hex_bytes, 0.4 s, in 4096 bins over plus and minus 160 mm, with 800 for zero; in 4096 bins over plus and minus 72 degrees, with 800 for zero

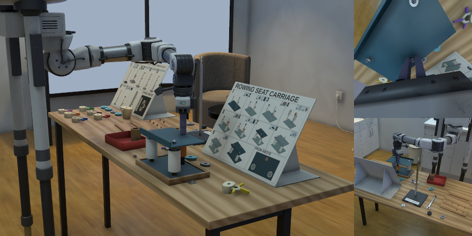R 21 402 1555, 0 100 1, 3 -1 100, 13. Base. Camera 539, 0 23 97, 100 0 0

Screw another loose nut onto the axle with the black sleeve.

7FE8088077FC807BF6CB8800800800
